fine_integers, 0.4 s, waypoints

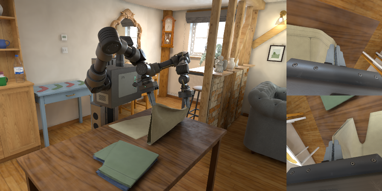R 452 -161 264, 40 -4 -92, -91 11 -40, 3. L 499 274 140, 25 -3 -97, 96 -11 25, 4. Base. Camera 995 -1053 612, -55 79 -28, 82 57 3
45223,-16100,26377,-18773,21186,-4388,307,49855,27376,14043,21964,19583,2554,447,0,0,0

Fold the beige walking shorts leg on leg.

45206,-16084,26415,-18772,21184,-4403,501,49873,27403,14050,21959,19579,2580,0,-1058,0,1
